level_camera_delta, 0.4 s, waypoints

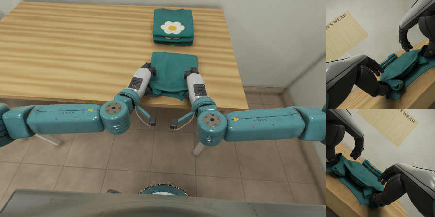R 89 425 347, -7 77 63, 0 -63 78, 42, tips 15 19 124, 21 76 125, 4 76 125. L -44 423 365, 22 77 60, -18 63 -75, 42, tips 15 -19 124, 21 -76 125, 4 -76 125. Base. Camera 1267, 0 86 51, 100 0 0

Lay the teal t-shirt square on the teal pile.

R504502498500500500490t500506500i500492500m500493500 L501503497500500500490t500494500i500508500m500508500 B500500500
